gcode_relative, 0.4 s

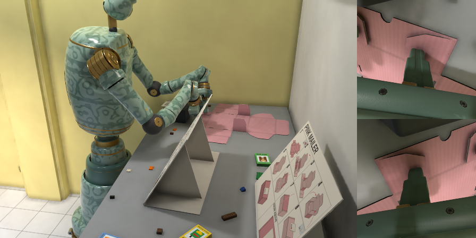R 485 19 823, 26 31 -91, 23 90 37, 0. L 522 142 823, 6 -42 -90, 34 86 -38, 0. Base. Camera 370 -1537 1495, 0 92 -39, 100 -1 -1

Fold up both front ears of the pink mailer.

T1 G91 G1 X5.0 Y-2.0 Z20.9 A0.5 B0.1 C0.4 S0.4
T2 G91 G1 X1.9 Y6.7 Z25.7 A1.4 B-4.3 C-10.3 S0.3
